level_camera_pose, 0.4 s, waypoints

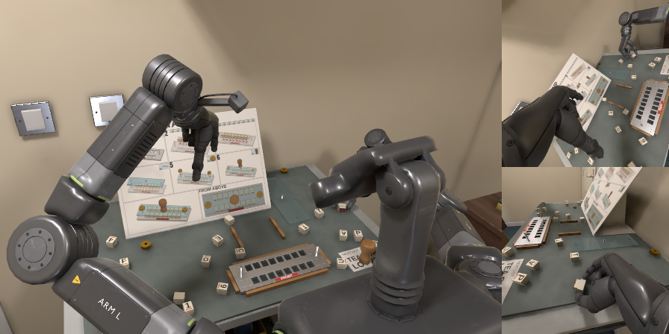R 297 699 951, -5 82 -57, -100 0 8, 19, tips 15 23 124, 15 70 125, 6 43 74, -10 40 66, -21 39 60. L -77 403 686, 0 100 0, -21 0 -98, 72, tips 15 12 123, 15 -105 124, 6 -43 74, -10 -40 66, -22 -39 60. Base. Camera 723, 2 52 85, 100 -4 0
R574675488495582443400500508019t500500500i500500500m500500500r500500500l500500500 L481601421500600500479500402072t500500500i500500500m500500500r500500500l500500500 B500500500

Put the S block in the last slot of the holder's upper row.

R574675488495582444400500508011t500506500i500493500l501500500 L481601421500600500479500402071
